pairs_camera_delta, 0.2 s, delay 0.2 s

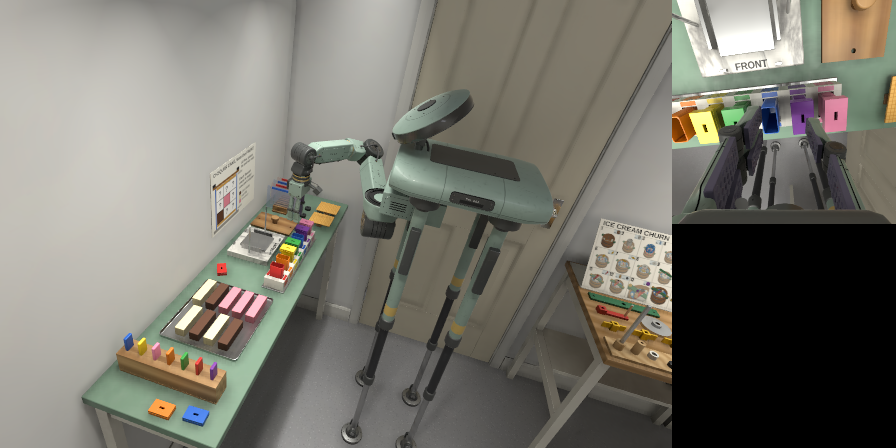R -149 -39 1486, -15 83 54, 37 -45 81, 46. Base. Camera 947, 14 -84 -53

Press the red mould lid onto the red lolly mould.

position x=-76 y=+10 z=-62 rotation rx=-1.0 ry=+9.7 rz=+7.4 | base forward=+0 left=+0 turn_left=+0.0
